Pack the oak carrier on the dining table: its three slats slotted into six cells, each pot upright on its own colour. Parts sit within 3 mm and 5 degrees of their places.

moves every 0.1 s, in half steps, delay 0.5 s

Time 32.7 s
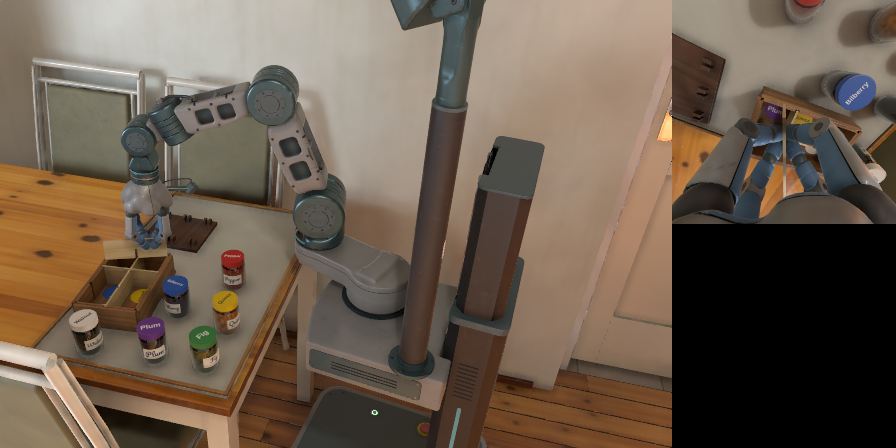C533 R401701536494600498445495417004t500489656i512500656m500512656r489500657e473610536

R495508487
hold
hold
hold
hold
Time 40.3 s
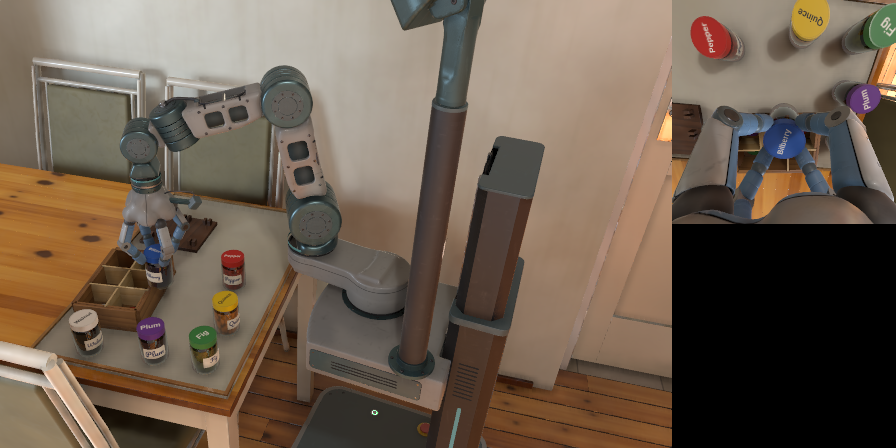C533 R409692518500600500421500439046t500468656i533500656m500533657r467500656e478608527

R465520511
R482514505
hold
hold
hold
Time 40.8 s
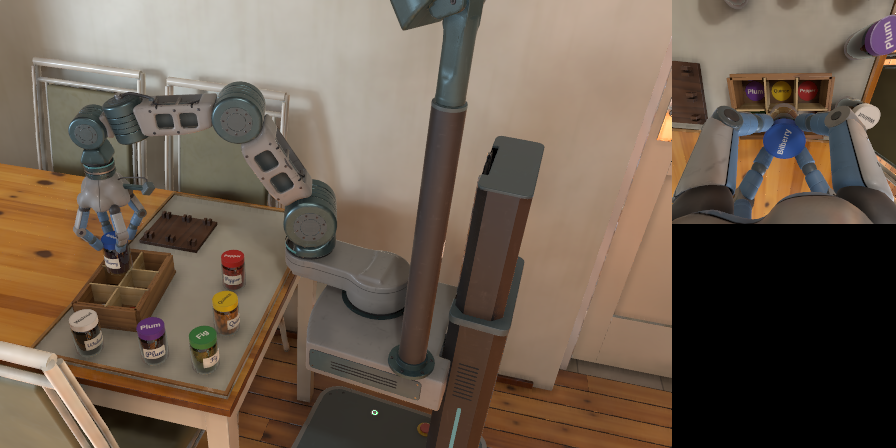C533 R385691525501600500421501439046t500468656i533500656m500533657r467500656e456617527

hold
R500512500
R500528500
R500546500
R500556500
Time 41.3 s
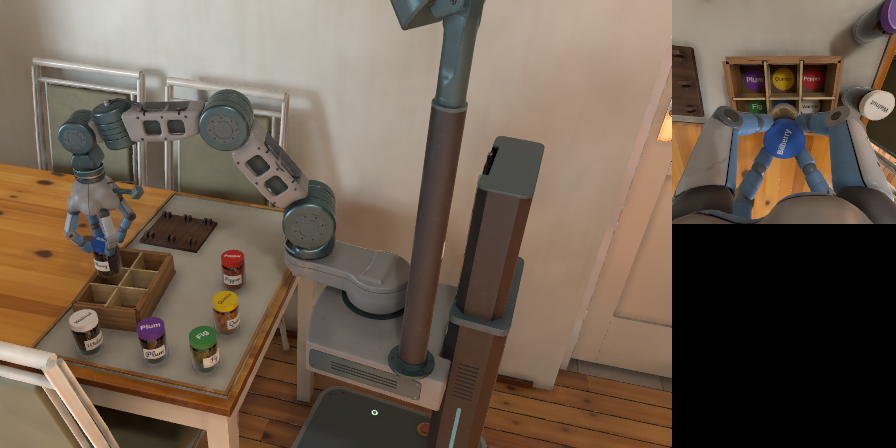C533 R380695527500600500421500439046t500468656i533500656m500533657r467500656e451620527

R500550500
R501536501
R501520501
R501510501
R500504500
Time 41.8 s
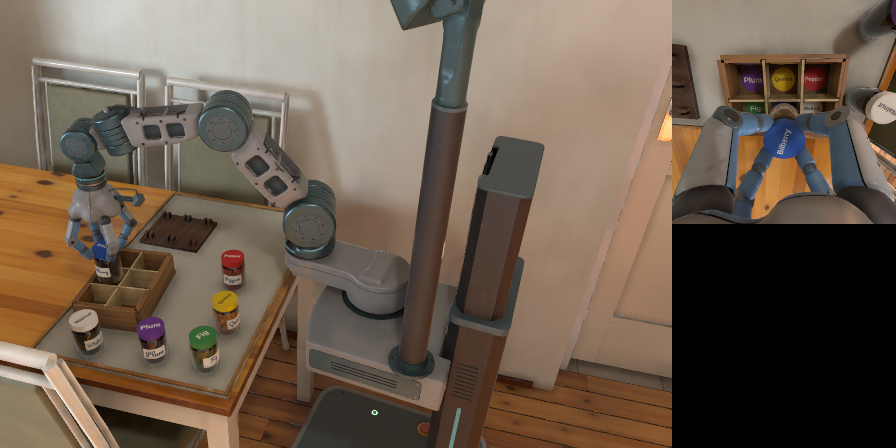C533 R380701527500600500421500439046t500468656i533500656m500533657r467500656e451621527

R500502500
hold
hold
R500500500t500518493i470500486m500469485r529500486
Rt500506498i489500496m500489496r511500496
